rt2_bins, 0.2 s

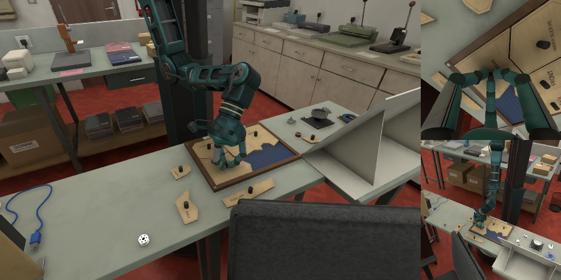R 294 310 28, 0 -1 -100, -95 31 -1, 12, tips 0 -14 152, 12 7 152, -13 7 152. Base. Camera 750 432 463, -75 -28 -60, -33 94 -3

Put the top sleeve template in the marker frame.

0 129 128 137 129 127 128 207 128 123 128 134 131 129 124 131 129 128 128 128
